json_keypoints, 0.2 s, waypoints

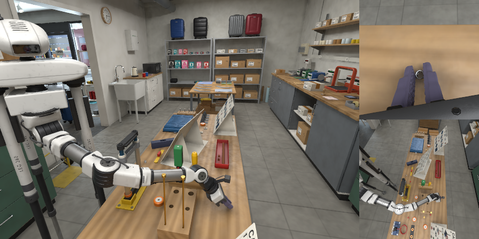R 728 631 20, 33 55 -77, 87 -49 2, 14. Base. Camera 1182 107 685, -80 48 -35, 53 85 -3
{"arm": {"points": [688.9, 565.2, 112.5, 713.5, 639.0, 19.5, 742.9, 622.3, 20.2]}, "base": [0.0, 0.0, 0.000]}

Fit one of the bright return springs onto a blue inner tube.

{"arm": {"points": [689.1, 565.1, 112.5, 719.6, 635.4, 19.7, 737.1, 625.5, 20.1]}, "base": [-0.1, 0.1, 0.000]}
